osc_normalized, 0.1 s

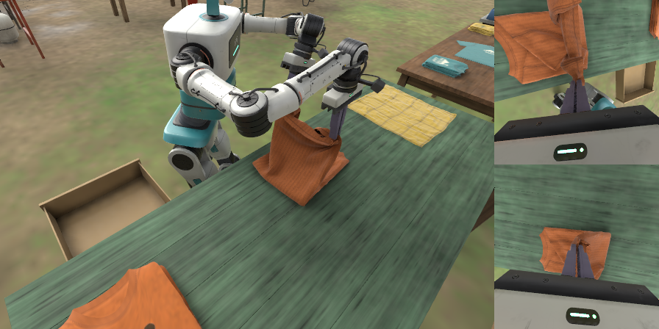R 522 -255 1040, 12 5 -99, -62 -78 -11, 5. L 353 -110 1040, -18 -29 -94, -60 -73 34, 3. Base. Camera 328 -949 1544, -8 70 -71, 99 16 4

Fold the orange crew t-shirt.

[0.036, 0.045, -0.036, -0.025, 0.029, 0.000, 0.89, 0.039, 0.049, -0.038, 0.000, 0.000, 0.000, 1.00, 0.000, 0.000, 0.000]
